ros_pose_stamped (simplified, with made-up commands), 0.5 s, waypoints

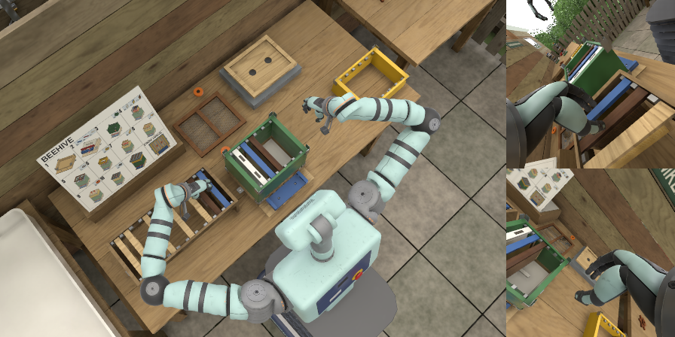R 426 -300 384, 0 0 -100, 100 0 0, 34, tips 13 16 104, 18 62 105, 3 63 105. L 520 122 188, 0 -9 -100, 0 100 -9, 29, tips 12 -18 105, 18 -60 105, 3 -60 105. Base. Camera 48 284 1740, 26 -22 -94, -66 -75 -1
right_pose: {position: {x: 0.4264, y: -0.3003, z: 0.3842}, orientation: {x: -0.707, y: -0.707, z: -0.002, w: 0.000}}
right_gripper: {position: 0.0344}
right_thumb: {thumb_x: 0.0126, thumb_y: 0.0156, thumb_z: 0.1043}
right_index: {index_x: 0.0177, index_y: 0.0624, index_z: 0.1051}
right_middle: {middle_x: 0.0029, middle_y: 0.0629, middle_z: 0.1051}
left_pose: {position: {x: 0.5200, y: 0.1224, z: 0.1876}, orientation: {x: -0.001, y: -0.999, z: 0.044, w: 0.000}}
left_gripper: {position: 0.0291}
left_thumb: {thumb_x: 0.0125, thumb_y: -0.0183, thumb_z: 0.1046}
left_index: {index_x: 0.0179, index_y: -0.0601, index_z: 0.1049}
left_middle: {middle_x: 0.0032, middle_y: -0.0599, middle_z: 0.1049}
base: {forward: 0.0000, left: 0.0000, turn_left: 0.000}

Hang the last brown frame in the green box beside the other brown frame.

right_pose: {position: {x: 0.4267, y: -0.3001, z: 0.3841}, orientation: {x: -0.707, y: -0.707, z: -0.002, w: 0.000}}
right_gripper: {position: 0.0346}
right_thumb: {thumb_x: 0.0128, thumb_y: 0.0157, thumb_z: 0.1043}
right_index: {index_x: 0.0177, index_y: 0.0624, index_z: 0.1052}
right_middle: {middle_x: 0.0030, middle_y: 0.0630, middle_z: 0.1050}
left_pose: {position: {x: 0.5210, y: 0.1229, z: 0.1491}, orientation: {x: 0.000, y: -0.999, z: 0.044, w: -0.001}}
left_thumb: {thumb_x: 0.0126, thumb_y: -0.0182, thumb_z: 0.1046}
left_index: {index_x: 0.0179, index_y: -0.0602, index_z: 0.1049}
base: {forward: 0.0001, left: 0.0001, turn_left: 0.000}
